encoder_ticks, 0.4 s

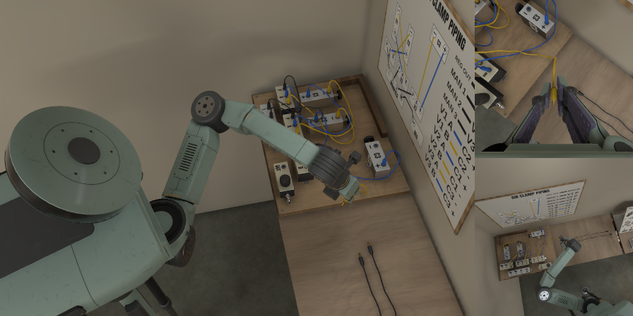R joints -46 111 76 114 88 92 -89, 718 -86 182, 39 11 -92, 32 -95 2, 11. Torso joints 613. Base. Camera 244 -646 1326, 19 58 -80, 88 -45 -12
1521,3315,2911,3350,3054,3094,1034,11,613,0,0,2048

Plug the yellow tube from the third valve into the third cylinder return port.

1383,3220,2930,3337,3282,2854,1362,0,613,0,0,2048
